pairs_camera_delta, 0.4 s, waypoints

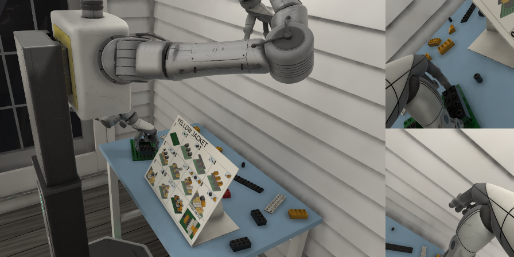R 208 -269 1079, -6 89 46, 85 -20 49, 104, tips 9 -10 133, 25 112 135, 7 113 135, -11 113 131. L -206 90 1497, -5 89 46, -98 5 -21, 38, tips 12 -13 134, 18 -85 135, 7 -49 68, -11 -46 60. Base. Camera 1572, 6 -89 -46

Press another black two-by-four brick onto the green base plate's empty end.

R: position x=+1 y=+0 z=+1 | L: position x=-4 y=+12 z=+3 rotation rx=-0.2 ry=-0.5 rz=+0.2 grip=-15 thumb thumb_x=+2 thumb_y=-39 thumb_z=-9 index index_x=+3 index_y=+39 index_z=-11 middle middle_x=+0 middle_y=+1 middle_z=+0 ring ring_x=+0 ring_y=+1 ring_z=+1 | base forward=+0 left=+0 turn_left=+0.0
